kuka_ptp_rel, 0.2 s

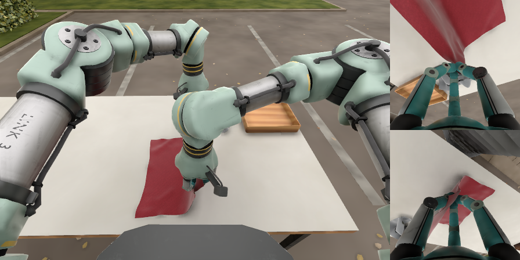R joints 100 14 -99 123 122 -93 45, 348 0 955, 0 3 -100, -1 100 3, 0, tips 0 -7 148, 0 8 147, -8 1 149. L joints 105 0 -117 52 -88 93 109, 613 2 985, 0 -3 -100, -1 100 -3, 0, tips 0 8 148, 4 -2 145, -5 -6 149. Torso joints 360. Base. Head 0 45. Camera 109 0 1396, 70 0 -71, 0 -100 0

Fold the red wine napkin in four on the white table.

R: PTP_REL {A1 -0.02, A2 -0.31, A3 0.00, A4 -0.28, A5 0.01, A6 0.02, A7 0.02}
R: GRIP(8.4)
L: PTP_REL {A1 0.04, A2 0.87, A3 0.32, A4 1.15, A5 0.08, A6 -0.57, A7 0.47}
L: GRIP(12.1)
